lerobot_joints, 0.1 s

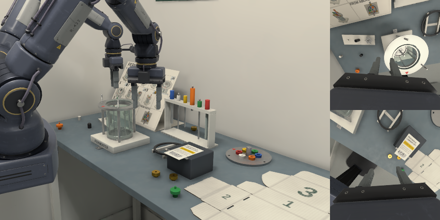R joints -8 36 16 98 -33 60 -9, 462 -93 1003, 0 0 -100, 77 -64 0, 65. L joints 1 32 -10 88 -17 57 -6, 507 305 992, 0 0 -100, -9 -100 0, 27. Torso joints 567. Base. Camera -10 -1057 1290, 47 84 -27, 87 -49 0
{"right_j1.pos": -7.7, "right_j2.pos": 36.0, "right_j3.pos": 16.0, "right_j4.pos": 97.7, "right_j5.pos": -33.0, "right_j6.pos": 59.7, "right_j7.pos": -8.9, "right_grip.pos": 59, "left_j1.pos": 1.4, "left_j2.pos": 32.5, "left_j3.pos": -9.8, "left_j4.pos": 88.4, "left_j5.pos": -17.3, "left_j6.pos": 57.2, "left_j7.pos": -5.8, "left_grip.pos": 25, "t1.pos": 567.2, "forward.pos": 0.0, "left.pos": 0.0, "turn_left.pos": 0.0}

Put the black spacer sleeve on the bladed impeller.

{"right_j1.pos": -7.7, "right_j2.pos": 36.0, "right_j3.pos": 16.0, "right_j4.pos": 97.7, "right_j5.pos": -33.0, "right_j6.pos": 59.8, "right_j7.pos": -8.9, "right_grip.pos": 59, "left_j1.pos": 7.5, "left_j2.pos": 35.8, "left_j3.pos": -10.2, "left_j4.pos": 84.0, "left_j5.pos": -16.0, "left_j6.pos": 56.1, "left_j7.pos": -10.9, "left_grip.pos": 25, "t1.pos": 567.1, "forward.pos": 0.0, "left.pos": 0.0, "turn_left.pos": 0.0}
